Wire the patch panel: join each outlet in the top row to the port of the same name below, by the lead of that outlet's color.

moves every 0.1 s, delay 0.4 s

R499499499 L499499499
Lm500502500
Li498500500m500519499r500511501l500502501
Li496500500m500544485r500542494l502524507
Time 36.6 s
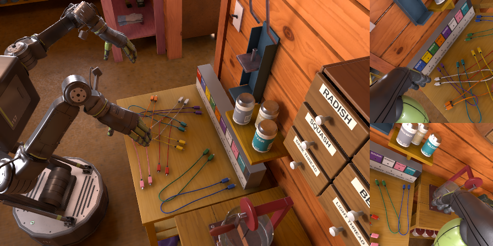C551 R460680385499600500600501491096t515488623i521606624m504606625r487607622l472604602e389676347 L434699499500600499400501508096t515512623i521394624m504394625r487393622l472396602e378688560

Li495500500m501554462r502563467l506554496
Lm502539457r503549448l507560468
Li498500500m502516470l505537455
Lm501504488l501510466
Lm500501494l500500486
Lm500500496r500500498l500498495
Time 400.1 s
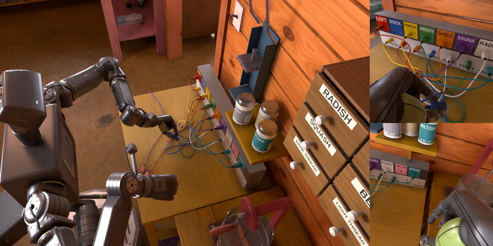C551 R488716363498593537600500505012t515528625i515565625m506544574r490541566l478539559e447694272 L491756443552579467448498415002t513465625i517442626m507455563r490457556l478458551e418718504

L471488531501495510500
L474490534499496508500
L478491537498496506500
L482493539498497503500
L489494541497496501500
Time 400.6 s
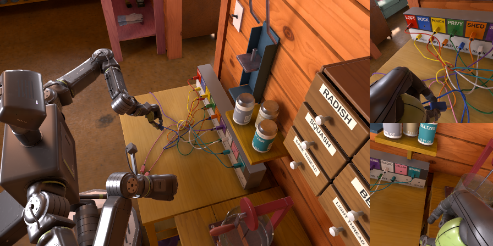C551 R488716363498593537600500505012t515528625i515565625m506544574r490541566l478539559e447694272 L474749453535591477460492409002t513465625i516442626m507455563r490456556l478458551e413710509

L496495542496493500500t509469486
L506496541495491498500e473498506
L516497539495489496500e483498503
L523498535495487495500
L528500530495486494500t503469486
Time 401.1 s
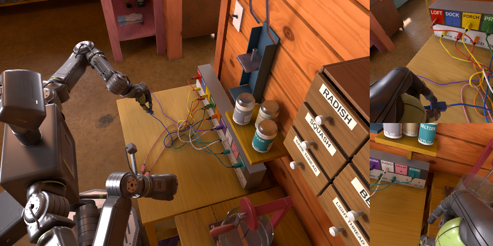C551 R488716363498593537600500505012t515528625i515565625m506544574r490541566l478539559e447694272 L463745474529593475467485407002t513465625i516442626m507455563r490456556l478458551e391708518

L533500526496486493500
L534500523497485493500
L536500520497485493500
L537501518497485492500e526503493
L537501517498485492500e526502492
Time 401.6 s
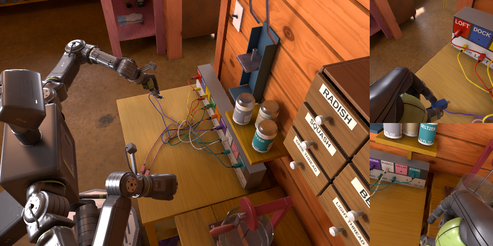C551 R488716363498593537600500505012t515528625i515565625m506544574r490541566l478539559e447694272 L473744494540588473486477404002t519465625i516442626m507455563r490456556l478458551e384708519

L537501517498485492500e528503490
L537502517498485492500e529504488
L536504516499486493500t500469486e530506486
L532505514500487493500e527505486
L525507511500489494500
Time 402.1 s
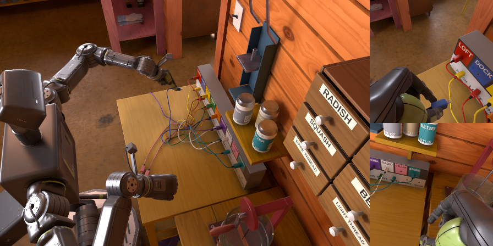C551 R488716363498593537600500505012t515528625i515565625m506544574r490541566l478539559e447694272 L493745506558579482510471405002t518465625i516442626m507455563r490456556l478458551e397710516

L514510506
L505513503500498499500
L500512501
L499508500
L499504500
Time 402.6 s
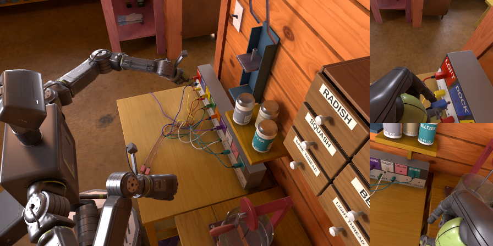C551 R488716363498593537600500505012t515528625i515565625m506544574r490541566l478539559e447694272 L512747515570571496529466410002t517465625i516442626m507455563r490456556l478458551e412713509

hold
hold
hold
hold
hold
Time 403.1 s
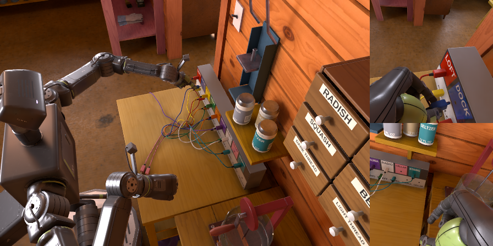C551 R488716363498593537600500505012t515528625i515565625m506544574r490541566l478539559e447694272 L514753516571571497530466411002t517465625i516442626m507455563r490456556l478458551e413715508

hold
L500498499
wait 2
Lt500469486i506533483
L499499500500501499500
L500500502500503498500
L501501503501505497500
L502500502501504498500t506470487
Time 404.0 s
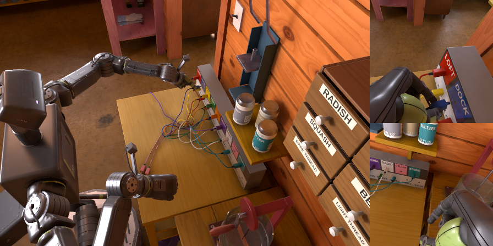C551 R488716363498593537600500505012t515528625i515565625m506544574r490541566l478539559e447694272 L514753515571571497530466411002t516465625i516442626m507455563r490456556l478458551e413715508

L503499501
L504498501
L503498501t510470487
L503499501
L503499501
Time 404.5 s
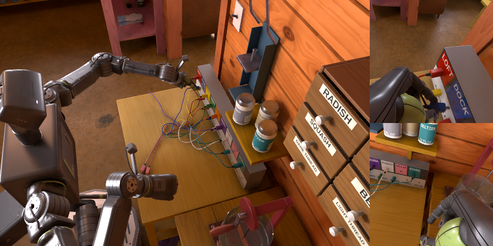C551 R488716363498593537600500505012t515528625i515565625m506544574r490541566l478539559e447694272 L515753516573569494525466409001t510464624i517442626m507455563r490456556l478458551e412716509

L502499501
L502498501
hold
hold
Lt511470487
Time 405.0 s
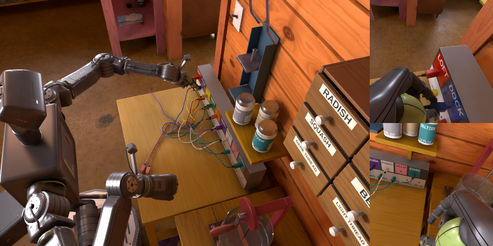C551 R488716363498593537600500505012t515528625i515565625m506544574r490541566l478539559e447694272 L517753517573568494524466409001t512464624i517442626m507455563r490456556l478458551e414716508

hold
hold
L497499499
L494499499t512470487
L494500500
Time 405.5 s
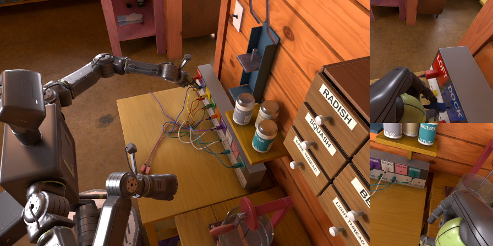C551 R488716363498593537600500505012t515528625i515565625m506544574r490541566l478539559e447694272 L517753517573569494524466409001t511464624i517442626m507455563r490456556l478458551e414716507

hold
Lt504469486i506532484
hold
Lt499469486
hold
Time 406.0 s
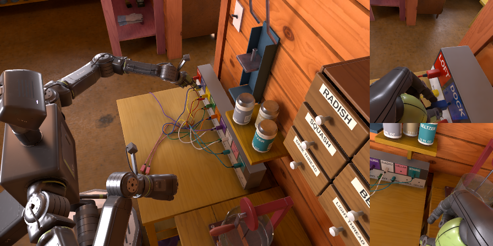C551 R488716363498593537600500505012t515528625i515565625m506544574r490541566l478539559e447694272 L516753517573568494524466409002t518465625i516442626m507455563r490456556l478458551e413716508

L499498500500501500500
L498499499500504499500
L497499499500507498500t498469486
L496500500501509497500
L496500500501510496500e486498508
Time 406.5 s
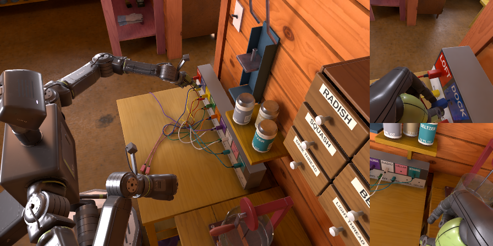C551 R488716363498593537600500505012t515528625i515565625m506544574r490541566l478539559e447694272 L516753517573568494524466409002t520465625i516442626m507455563r490456556l478458551e412716508

L496500500501509497500e487497507
L497499500500506498500e492500504
L498500500500503499500t499469486i507533483
hold
hold
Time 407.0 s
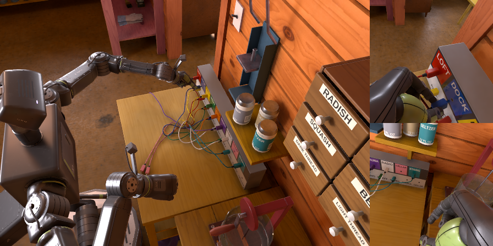C551 R488716363498593537600500505012t515528625i515565625m506544574r490541566l478539559e447694272 L515754516574566485511467406002t519465625i516442626m507455563r490456556l478458551e407716511

hold
L500497500499494502500
L501496500499489504500t499469487
L503497500500492503500
L503499501500497501500
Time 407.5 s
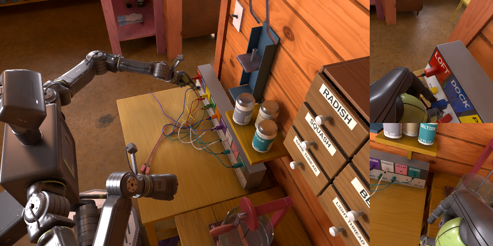C551 R488716363498593537600500505012t515528625i515565625m506544574r490541566l478539559e447694272 L514754516574564481505467406002t518465625i516442626m507455563r490456556l478458551e405717513

L502499501
L502498501t505468486
L503498501
L503499501
L503499501
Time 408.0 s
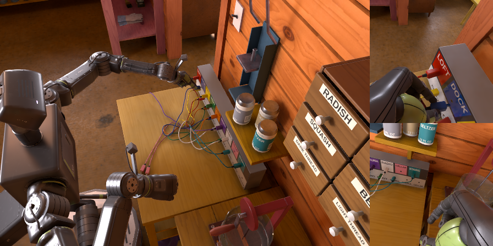C551 R488716363498593537600500505012t515528625i515565625m506544574r490541566l478539559e447694272 L515753516573567488516466407002t513466625i516443626m507455563r490456556l478458551e409716510

L502499501t508468486
L501498501
hold
L501499500
hold
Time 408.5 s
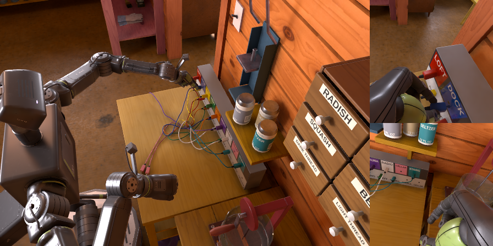C551 R488716363498593537600500505012t515528625i515565625m506544574r490541566l478539559e447694272 L517753517573567488516466407002t511466625i516443626m507455563r490456556l478458551e411716509

L500499500
L497498499t510468486
L494498499
hold
L497499500
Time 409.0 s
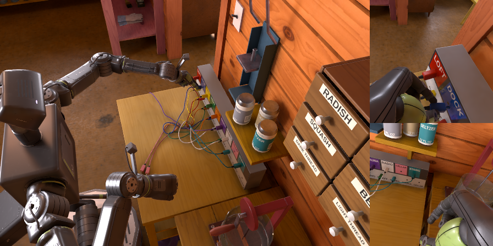C551 R488716363498593537600500505012t515528625i515565625m506544574r490541566l478539559e447694272 L517753517573567488516466407002t511466625i516443626m507455563r490456556l478458551e411716509

hold
hold
L499499499t503468486i506531484
hold
L499499499500498500500
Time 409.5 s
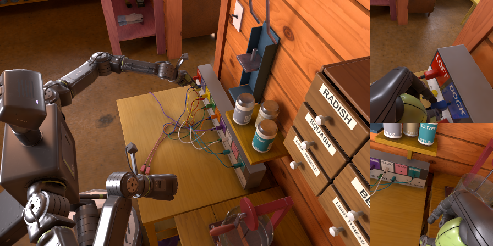C551 R488716363498593537600500505012t515528625i515565625m506544574r490541566l478539559e447694272 L516753517573567488516466407002t516466625i516443626m507455563r490456556l478458551e410716510

L497499498500494501500
L497500497500493502500
L498499497
hold
L499499500500499500500
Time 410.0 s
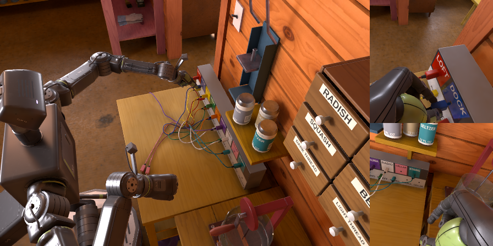C551 R488716363498593537600500505012t515528625i515565625m506544574r490541566l478539559e447694272 L516753517573567489517466408002t516466625i516443626m507455563r490456556l478458551e410716510

hold
hold
L500499501500501499500
L501499501
L502499502
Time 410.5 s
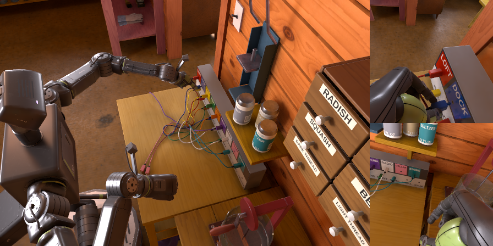C551 R488716363498593537600500505012t515528625i515565625m506544574r490541566l478539559e447694272 L515753516573568494524466409002t516466625i516443626m507455563r490456556l478458551e412716509

L502499501
L502499501
L503499501
L503498501
L503498500500500499500
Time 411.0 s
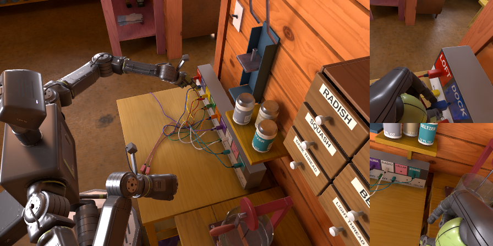C551 R488716363498593537600500505012t515528625i515565625m506544574r490541566l478539559e447694272 L516754517573568493523466409002t516466625i516443626m507455563r490456556l478458551e412716509

hold
hold
hold
L504499500500499500500t504465483i507534481
L506498500t504464483i507535481
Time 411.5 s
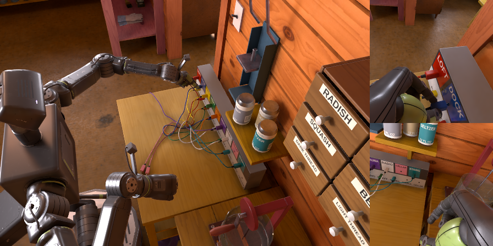C551 R488716363498593537600500505012t515528625i515565625m506544574r490541566l478539559e447694272 L517753517573568493523466409002t515466625i516443626m507455563r490456556l478458551e413717508

L507498499500499500500
L508498498500499500500t506465483
L508498497
L508499497
hold
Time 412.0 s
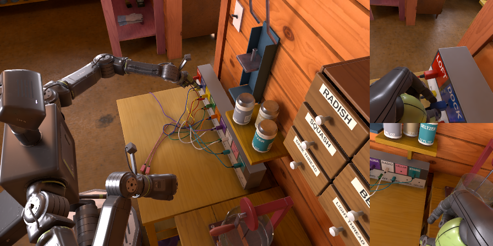C551 R488716363498593537600500505012t515528625i515565625m506544574r490541566l478539559e447694272 L518753517573568494524466409002t514465625i516442626m507455563r490456556l478458551e414717507

hold
hold
L507499498
hold
hold
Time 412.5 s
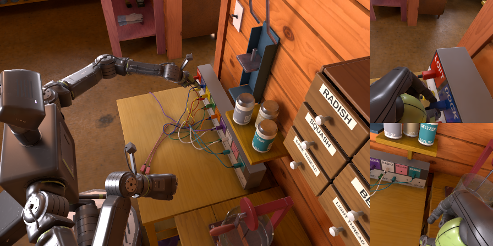C551 R487716363498593537600500505012t515528625i515565625m506544574r490541566l478539559e447694272 L519753517573569495526466410002t513465625i516442626m507455563r490456556l478458551e416716506

L507499498t508466484i508536480
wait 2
L503499499t504482494i504520493
L500499500t499500500i500501500
L500499500t499502500i499498500
L500499500500501499500t499504500i497497499
L498498500t501508499i499492498m500500502r500501502l500500501
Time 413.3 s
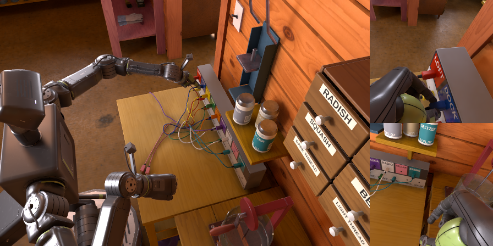C551 R487716363498593537600500505012t515528625i515565625m506544574r490541566l478539559e447694272 L519753517573569495526466410002t513465625i516442626m507455563r490456556l478458551e417716506

L497497500t502507499m500500504r500502506l501503503e498496502
L497497500t502503500i500496500m500500505r500501504l501501503
Lm500503505r500503504l501502505
Li500502500m500502505r500502504
Lt500499500m499499504r500501505l500501504
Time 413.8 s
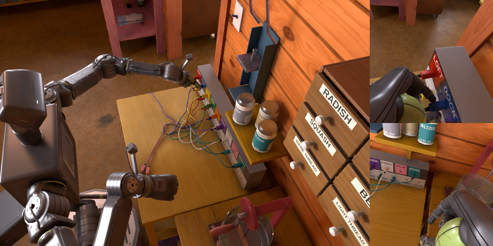C551 R488716363498593537600500505012t515528625i515565625m506544574r490541566l478539559e447694272 L520753517573568494525466409007t513469625i515438626m507455563r490457556l478458551e415717507

Lm499499504l500500502
L497497500l500500502
L493494500
L489490500m500500501
L487488500
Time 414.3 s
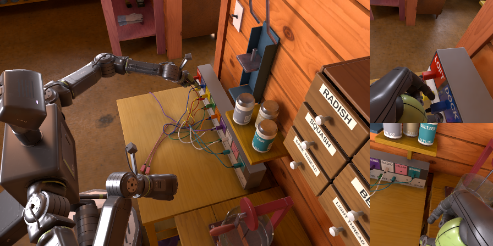C551 R488716363498593537600500505012t515528625i515565625m506544574r490541566l478539559e447694272 L519753517573568494525466409013t515473625i515434625m507457571r490460564l478461558e415715507

L483485500
L480483499
L483485500
L488490500
L494495500
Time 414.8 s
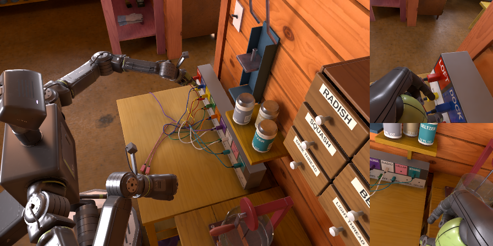C551 R488716363498593537600500505012t515528625i515565625m506544574r490541566l478539559e447694272 L515749517573568494525466409013t515473625i515434625m506457574r490460566l478461560e411714509

hold
hold
hold
L495498500500502501500t500496500i500504500
L491498501501505502500t501491498i501508498m500500499r500500499l501500499
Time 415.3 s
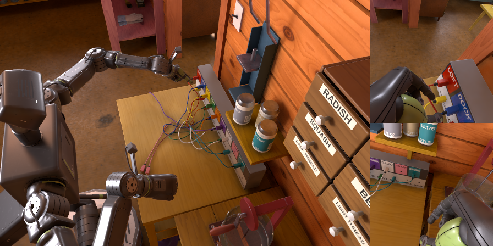C551 R488716363498593537600500505012t515528625i515565625m506544574r490541566l478539559e447694272 L508743517573568494525466409013t515473625i515434625m506457574r490460566l478461560e405712513

L487498504502508503500t500497500i500503500m500499500r500500501l501500500
L484498504502511504500t501490497i501509497m500500499r500500499l500500499
L480498505503513506500t499502501i499498501m500500501r500500501l500500501
L477498506504515506500
L476498506504516506500
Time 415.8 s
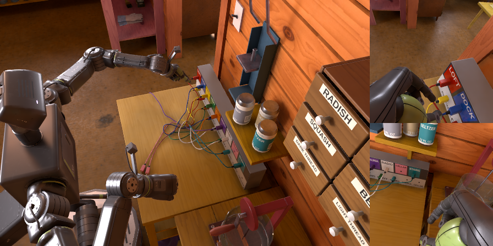C551 R488716363498593537600500505012t515528625i515565625m506544574r490541566l478539559e447694272 L505743518571569491521467408004t515467624i516439624m506457574r490460565l479461559e403712514

L476498505504516506500t500502500e475493507
L477498505504516506500
L476498505505516506500
L476498505505516505500
L476498505506516505500
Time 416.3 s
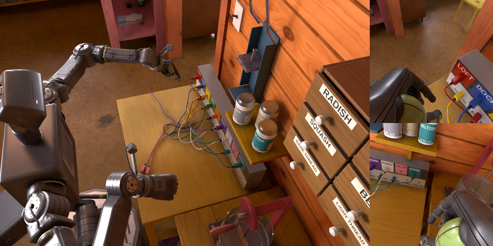C551 R488716363498593537600500505012t515528625i515565625m506544574r490541566l478539559e447694272 L494743520559578479498475403006t515468625i515438625m506456575r490460567l479461560e391711518

L476499505506515505500
L477500505506515505500
L477502505507516504500
L477504504507516504500
L478505504507516504500
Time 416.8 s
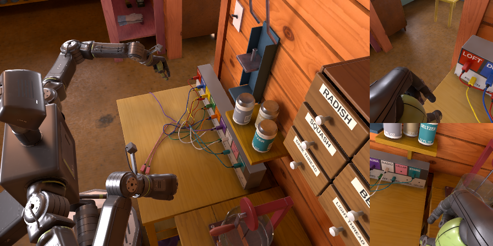C551 R488716363498593537600500505012t515528625i515565625m506544574r490541566l478539559e447694272 L480743523543586472472483406007t515469624i515438625m506456575r490460567l479461560e378709520

L479507503507516503500
L479509503507515503500
L480510503508515502500
L482511503507514502500
L485510502506511502500
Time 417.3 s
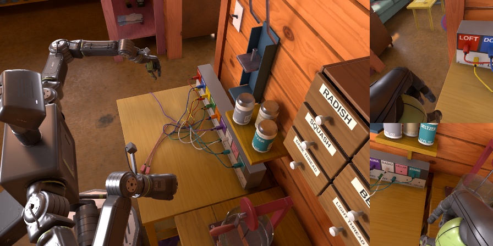C551 R488716363498593537600500505012t515528625i515565625m506544574r490541566l478539559e447694272 L467746525528592473446491416007t515469624i515438625m506456575r490460567l479461560e365708520

L489508501504508501500
L493506501503506500500
hold
L499500499
hold
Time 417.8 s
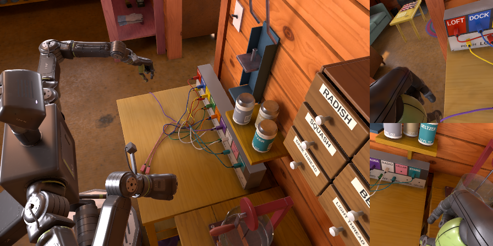C551 R488716363498593537600500505012t515528625i515565625m506544574r490541566l478539559e447694272 L457752527518596479427499431007t515469624i515438625m506456575r490460567l479461560e355707519

hold
hold
hold
L501499499
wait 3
B500496500
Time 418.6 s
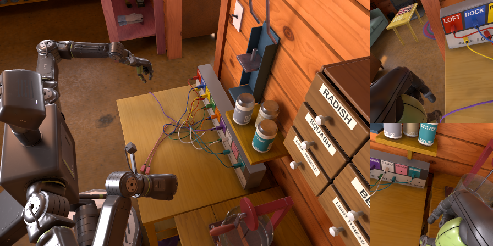C551 R488716363498593537600500505012t515528625i515565625m506544574r490541566l478539559e447694272 L456753528517597480425500434007t515469624i515438625m506456575r490460567l479461560e352707518

B500485500
L501499498 B499471500
B498457500
B498447500
B499442501
B499444501
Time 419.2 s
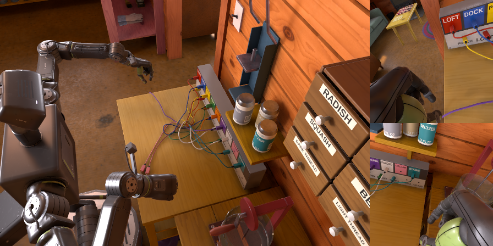C551 R488716362498593537600500505012t515528625i515565625m506544574r490541566l478539559e448694269 L456754526517596480425500434007t515469624i515438625m506456575r490460567l479461560e353707516

B498450500
B498460500
B499474500
B500489500
hold
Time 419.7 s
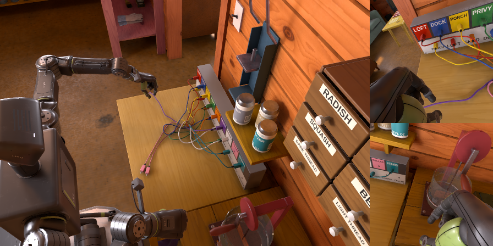C551 R496716333498593538600500505012t515528625i515565625m506544574r490541566l478539559e455694242 L464753497517597481425500434007t515469624i515438625m506456575r490460567l479461560e361707489

hold
hold
hold
hold
hold
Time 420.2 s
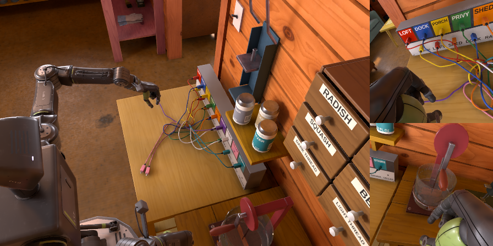C551 R499716322498593538600500505012t515528625i515565625m506544574r490541566l478539559e459694231 L467753486517597481425500434007t515469624i515438625m506456575r490460567l479461560e364707477

hold
hold
L498500507
L495500515
L493501523
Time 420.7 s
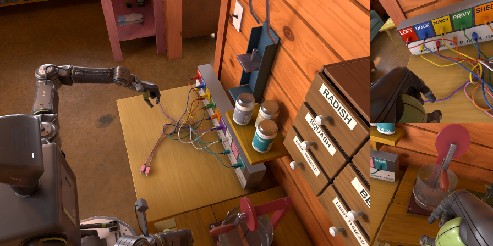C551 R499716322498593537600500505012t515528625i515565625m506544574r490541566l478539559e459694231 L467753486517597481425500434007t515469624i515438625m506456575r490460567l479461560e364707477

L491502530
L488501538
L486500544
L486501547
L487503545
